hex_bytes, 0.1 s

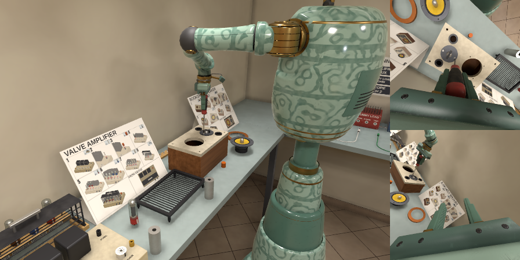R 532 256 1639, -99 16 -1, -13 -81 58, 42. L 46 437 1310, 0 100 0, -20 0 -98, 29. Base. Camera 735, 0 40 92, 100 0 0

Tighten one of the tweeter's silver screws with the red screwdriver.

8008008008008008009DB800800800800800800FEE800800800
